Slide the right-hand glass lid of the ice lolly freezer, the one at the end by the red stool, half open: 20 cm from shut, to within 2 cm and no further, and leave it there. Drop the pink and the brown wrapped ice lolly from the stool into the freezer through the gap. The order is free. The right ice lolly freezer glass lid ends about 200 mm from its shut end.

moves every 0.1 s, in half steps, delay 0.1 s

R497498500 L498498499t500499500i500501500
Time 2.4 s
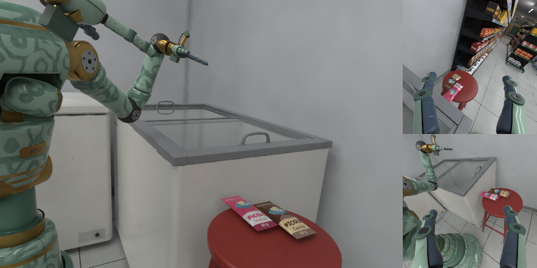C514 R474498343532541585588521457083t500451596i500549597e426532295 L497498461574525438444472422083t500550596i500451597e440544479

L502504501502498501500t500490500i500512500
L509512504503494502500t500488500i500512500
R497500498 L525528513505486506500t500489500i500511500
L541544519510480510500t500492500i500510500
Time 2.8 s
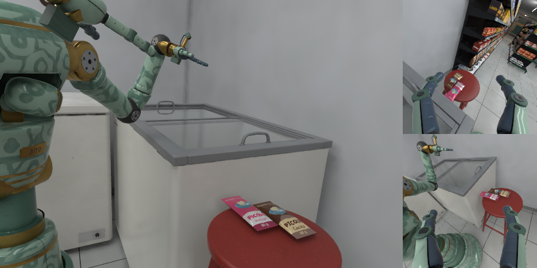C514 R474498344532541585588521457083t500451596i500549597e426532295 L499500462576527441447473419067t500539597i500462597e439544479

L554558524514474512500t500494500i500511500
L562566527514470515500t500495500i500511500
L564570528516468516500t500495500i500504500
L564570528516468516500t500494500i500505500
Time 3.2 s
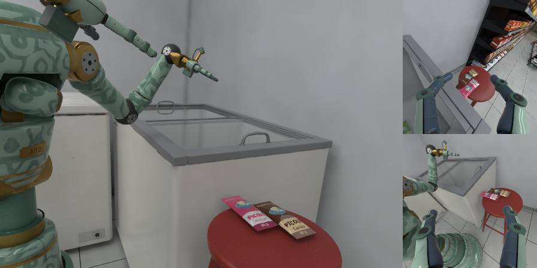C514 R474498343532541585588521457083t500451596i500549597e426532295 L512513468582540460467477408047t500532597i500473597e438545479

L564570528514470515500t500493500
L565570529514470515500t500495499i500515496
L565570529517468514500t500499500i500501500
L565568529517468514500t500499500i500498500
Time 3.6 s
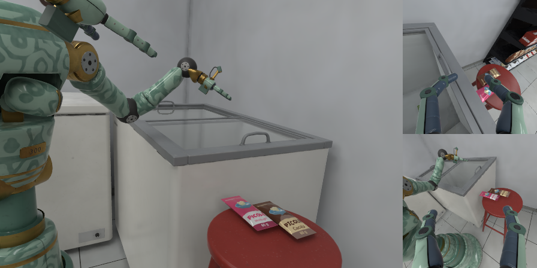C514 R474498343532541585588521457083t500450596i500549597e426532295 L527529474583553484491485402032t500524596i500482596e439544479

L562568527514470515500
L560568525512474514500
L554564524510480510500
L548560522508484506500
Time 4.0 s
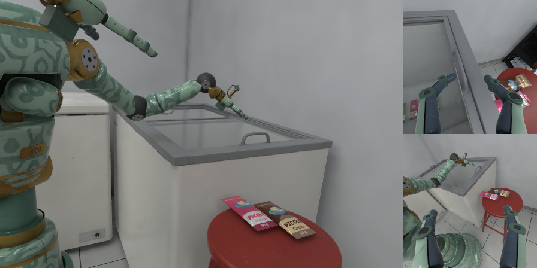C514 R474498343532541585588521457083t500450596i500549597e426532295 L541545480578562507513496401036t500524597i500477597e447541478

L542556520507488505500
L536552518
L527544514502496501500
L519532508
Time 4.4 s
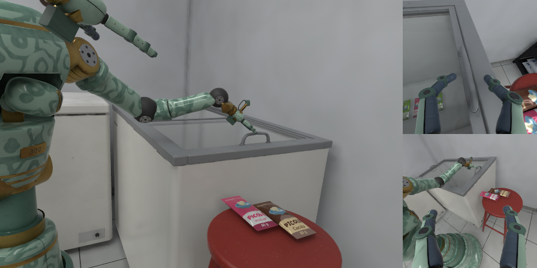C514 R474498343532541585588521457083t500450596i500549597e426532295 L550557485575564515520500402036t500524597i500477597e455541472

L509516504
L502504501
hold
hold
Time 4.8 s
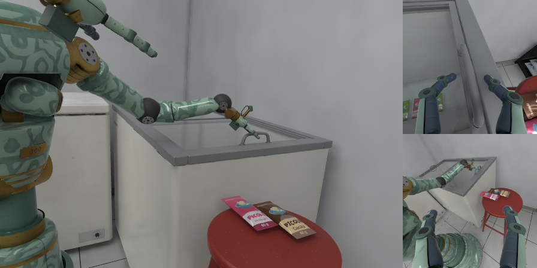C514 R474498343532541585588521457083t500450596i500549597e426532295 L553561486575564516521500402036t500524597i500477597e458541470

hold
hold
L496496499
hold
L496496499
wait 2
Lt500495500i500505500
hold
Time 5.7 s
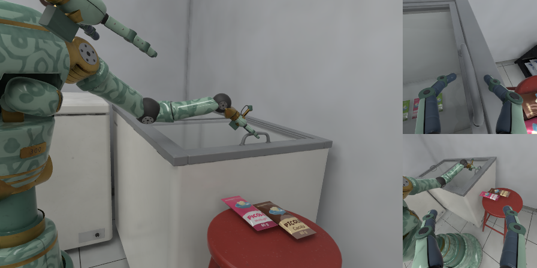C514 R474498343532541585588521457083t500450596i500549597e426532295 L552560486575564516521500402036t500524597i500477597e458541470

Lt500495500i500505500
Lt500494500i500505500
Lt500494500i500505500
Lt500494500i500505500
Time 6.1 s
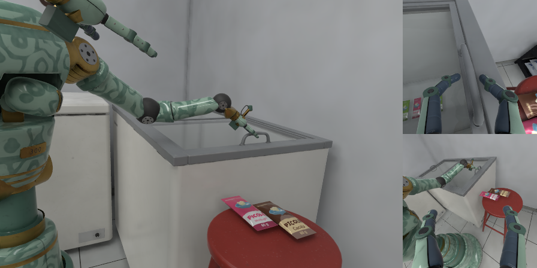C514 R474498343532541585588521457083t500450596i500549597e426532295 L552560486575564516521500402022t500516597i500483597e458541470

Lt500494500i500505500
Lt500494500i500505500
Lt500494500i500505500
Lt500494500i500505500
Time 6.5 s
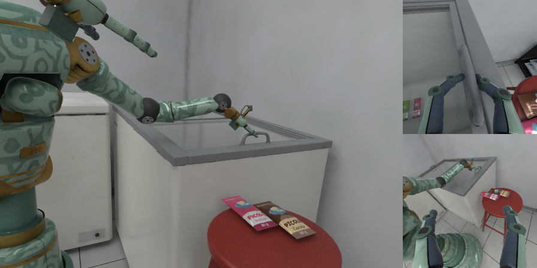C514 R474498343532541585588521457083t500450596i500549597e426532295 L552560486575564516521500402009t500509597i500489597e458541470

Lt500499499i500505500
Lt500500499i500505500
L496498502i500505500
L490496510t500495498i500504498
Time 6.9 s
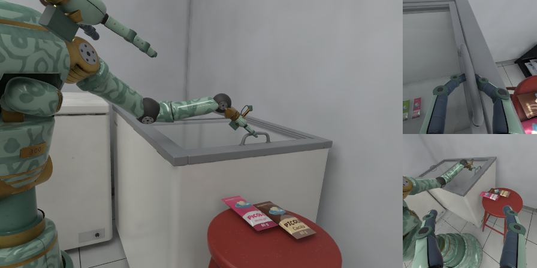C514 R474498343532541585588521457083t500450596i500549597e426532295 L552560486575564516521500402004t500509597i500494597e458541470

L483496525t500490496i500510494
L473496545i500508495
L463496562t500488495i500509495
L459496572t500487494i500510494
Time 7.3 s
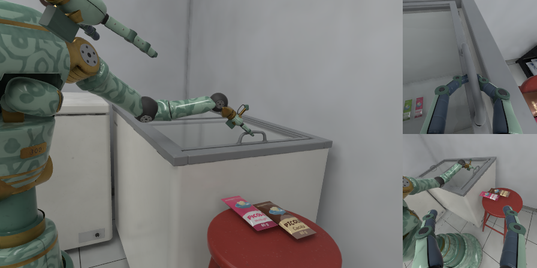C514 R474499343532541585588521457083t500450596i500549597e426532295 L549561493575564516521500402001t500508597i500497595e455541472

L458496573t500487494i500512493
L458494573t500486493i500514491
L458494573t500486492i500516490
L458494573
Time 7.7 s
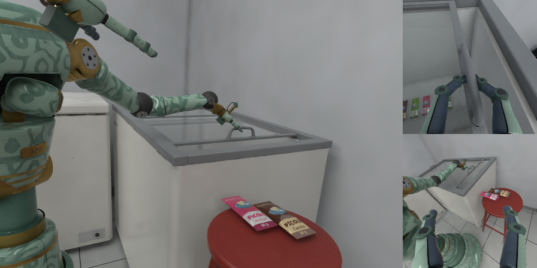C514 R474498344532541585588521457083t500450596i500549597e426532295 L541561508575564516521500402000t500506596i500497595e450538478

L458494573
L457494572t500487493
L460494567
L469494551
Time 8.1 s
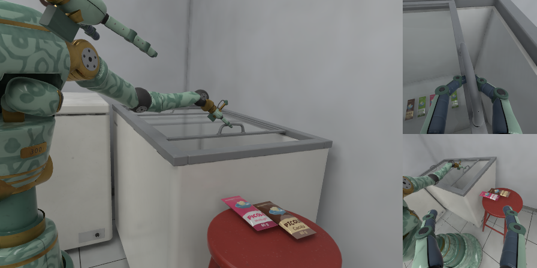C514 R474498344532541585588521457083t500450596i500549597e426532295 L533561524575564516521500402000t500505596i500497595e448534481

L477494533
L486492517t500491496i500510495
Lt500490495i500512493
Lt500488494i500514492
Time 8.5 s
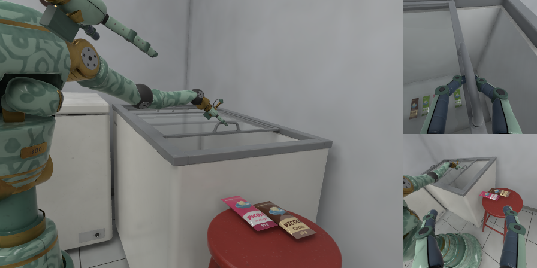C514 R474498344532541585588521457083t500450596i500549597e426532294 L530561530575564516521500402000t500505596i500497595e449531482

Lt500489495i500513493
Lt500489494i500513492
Lt500496497i500505496
Lt500510500i500490500
Lt500519500i500480501
Lt500520500i500478501
Lt500512500
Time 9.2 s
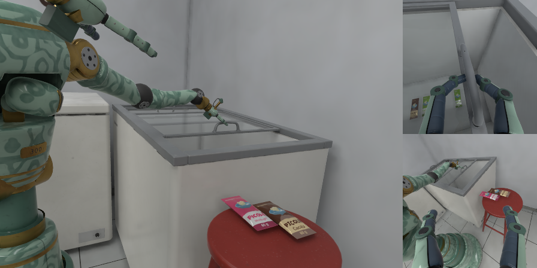C514 R474498343532541585588520457083t500450596i500549597e426532294 L530560531575564516521500402015t500514596i500489596e449531483

Lt500504500i500493500
L497500498
hold
hold
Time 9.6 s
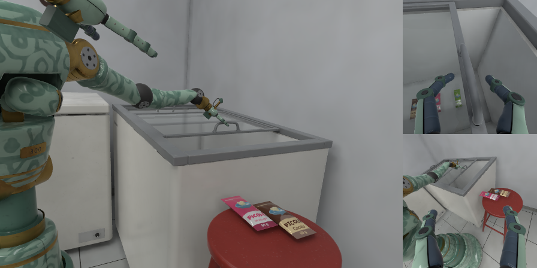C514 R474499343532541585588521457083t500450596i500549597e426532295 L530560530575564516521500402040t500526596i500475596e449531483

hold
L493484495500502500500t500512500i500488500
L489468492500506503500t500521500i500476500
L482448477502514504500t500519501
L479436456501520506500t500511500
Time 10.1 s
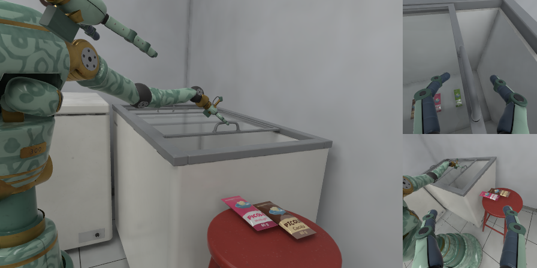C514 R474498343532541585588521457083t500450596i500549597e426532295 L529557530575565515519500402062t500537597i500464598e447530484

L486450426503526507500t500505499e464502514
L496474402504530508500e471510506
L504494390503532510500
L508504388501530508500t500501500
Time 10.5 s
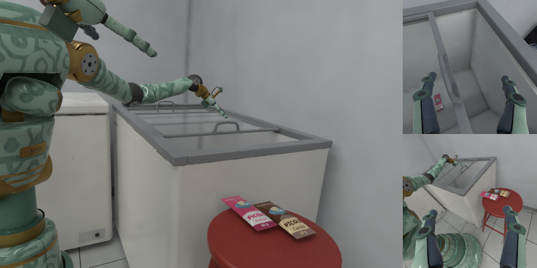C514 R474498343532541585588521457083t500450596i500549597e426532295 L527548515573568503501503400083t500549596i500451597e440531486

L509508389501530508500
L509510389501530508500
L509510389503530507500
L508510388504530508500
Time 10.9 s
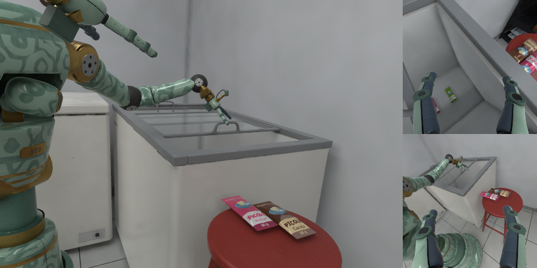C514 R474498343532541585588521457083t500450596i500549597e426532295 L529550491567573488478504403083t500550596i500451597e439534485

L508508388503530510500
L508508391501530508500
L508510391501530508500
L508514391501530508500
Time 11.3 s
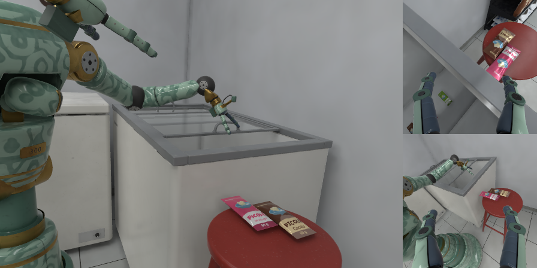C514 R474498343532541585588521457083t500450596i500549597e426532295 L531553467558578476457504410083t500550596i500451597e444533484

L512524393503530507500
L513538399503530507500
L512558413503530510500
L512576428501528508500
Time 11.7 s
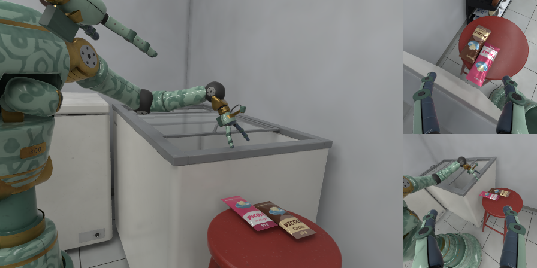C514 R474499343532541585588521457083t500450596i500549597e426532295 L534559444547581466438503422083t500550596i500451597e454536477

L512584448503524507500
L510582465502518504500
L507562480500512503500
L502538490502508501500
